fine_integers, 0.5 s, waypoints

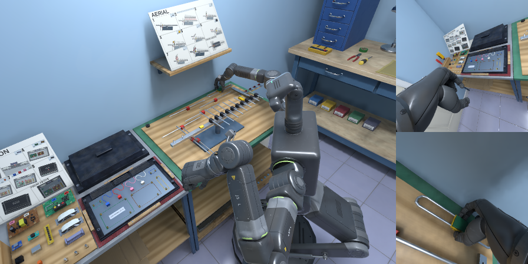R 529 -719 828, 0 0 -100, 83 -56 0, 35, tips 15 22 124, 24 72 125, 6 71 125, -10 40 66, -21 39 59. L 360 358 1123, 10 1 -99, -99 -10 -10, 15, tips 15 -26 124, 16 -68 125, 6 -44 74, -10 -40 66, -22 -40 60. Base. Camera 181 768 1739, 26 -71 -66, -95 -30 -6
52945,-71903,82801,27719,14750,-15,3509,1538,2151,12441,2366,7171,12523,627,7149,12514,-992,4003,6612,-2106,3945,5939,36011,35810,112279,-22717,20580,-1125,1492,1498,-2581,12426,1563,-6793,12528,611,-4353,7420,-981,-4028,6594,-2160,-3950,5966,0,0,0

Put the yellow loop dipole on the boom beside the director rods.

52974,-71874,82754,27711,14754,-14,1740,1574,3299,12220,2334,6650,12453,631,6589,12391,-992,4003,6362,-2106,3945,5738,36007,35831,112272,-22717,20580,-1123,1477,1510,-2559,12429,1550,-6814,12527,611,-4343,7386,-994,-4037,6522,-2142,-3951,5969,2,12,6
